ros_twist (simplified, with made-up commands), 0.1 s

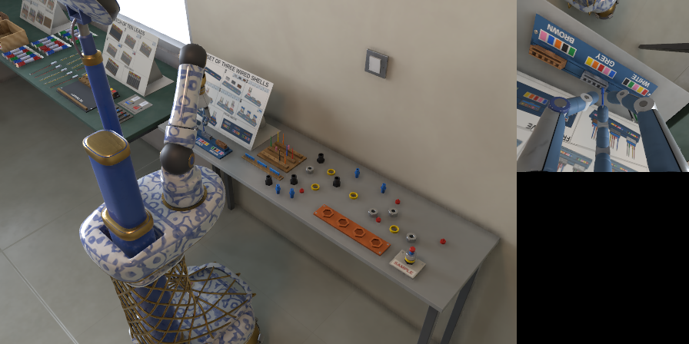R 427 334 871, -1 0 -100, 2 100 0, 16, tips 0 -16 147, 14 8 146, -13 8 147. Base. Camera -623 -1099 2099, 52 55 -66, 70 -72 -4

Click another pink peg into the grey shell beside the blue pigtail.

twist: {linear: {x: 0.013, y: -0.138, z: 0.103}, angular: {x: 0.01, y: -0.02, z: -0.10}}
gripper: {position: 0.017}
thumb: {thumb_x: 0.000, thumb_y: 0.000, thumb_z: 0.000}
index: {index_x: 0.000, index_y: 0.000, index_z: 0.000}
middle: {middle_x: 0.000, middle_y: 0.000, middle_z: 0.000}
cmd_vel: {linear: {x: 0.000, y: 0.000}, angular: {z: 0.00}}
